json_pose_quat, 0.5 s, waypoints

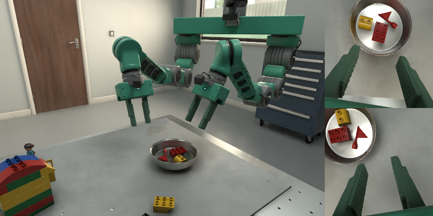R 676 -200 111, 23 29 -93, 79 -62 0, 39. L 613 -40 115, 36 -30 -88, -64 -77 0, 60. Base. Camera 1256 100 399, -88 -34 -34, -36 93 0
{"right": {"position": [0.676, -0.200, 0.111], "rotation": [0.083, -0.883, -0.429, -0.173], "gripper": 0.039}, "left": {"position": [0.613, -0.040, 0.115], "rotation": [0.083, 0.911, -0.332, 0.228], "gripper": 0.060}, "base": [0.000, 0.000, 0.000]}

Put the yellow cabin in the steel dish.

{"done": true}
